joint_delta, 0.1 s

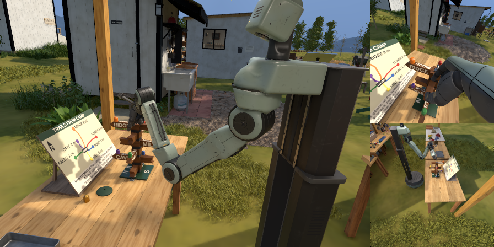R joints 41 39 113 -24 -110 51, 525 -468 323, 41 -12 -91, -20 -98 4, 21, tips 19 32 149, 20 93 150, 8 52 90, -14 48 80. Torso joints 550. Base. Camera 341 668 740, -8 -94 -33, -100 7 5

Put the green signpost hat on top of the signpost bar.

R442494475445487510496t501504499i501494499m500500497r500501498 B500500500
